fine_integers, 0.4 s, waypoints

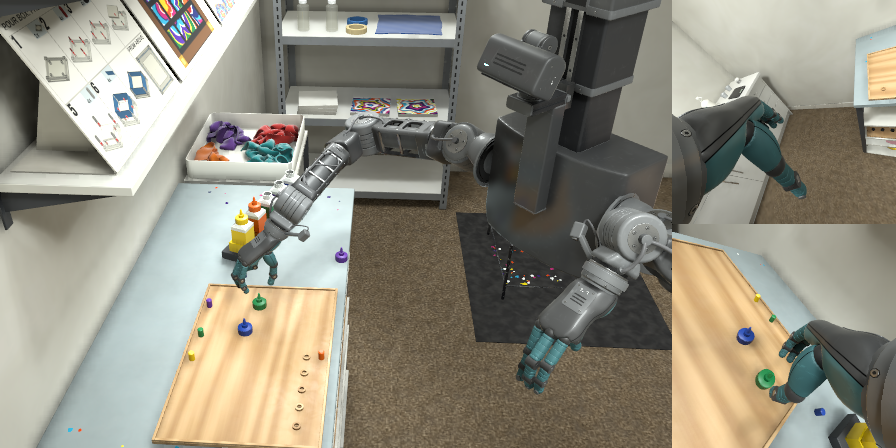R 537 -434 76, 0 0 -100, 97 -23 0, 49, tips 15 15 124, 24 79 125, 6 79 126, -10 41 66. L 451 339 378, 1 0 -100, -100 0 -1, 96, tips 15 12 123, 21 -106 124, 4 -106 125, -13 -107 122. Base. Camera 1149 761 1103, -49 -69 -54, -81 58 0
53683,-43441,7594,24630,19442,-24,4948,1493,1455,12401,2400,7892,12499,632,7915,12554,-983,4061,6593,45149,33900,37809,-22196,22167,-77,9600,1503,1198,12309,2111,-10566,12424,399,-10619,12530,-1256,-10690,12154,0,0,0

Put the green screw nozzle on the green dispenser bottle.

53879,-42964,3719,24624,19465,-20,4948,1506,1464,12403,2396,7887,12501,634,7902,12554,-985,4061,6542,45150,33906,37803,-22198,22167,-80,9600,1501,1195,12310,2112,-10563,12425,399,-10617,12530,-1257,-10689,12155,14,-11,0
